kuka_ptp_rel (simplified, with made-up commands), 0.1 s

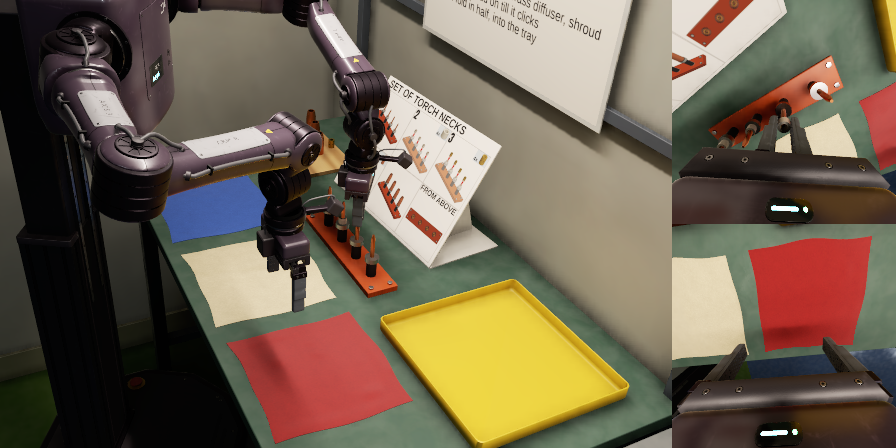R joints 78 60 -92 115 -81 -11 115, 400 -244 161, 0 0 -100, 49 -87 0, 110. L joints 86 16 -109 77 -69 1 147, 511 61 115, 0 0 -100, -10 -100 0, 17. Torso joints 847. Base. Camera 550 -1287 970, -5 84 -54, 100 8 3

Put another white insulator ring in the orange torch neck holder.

L: PTP_REL {A1 -0.22, A2 -0.06, A3 -0.08, A4 -0.17, A5 0.17, A6 -0.12, A7 -0.09}
L: GRIP(14.5)
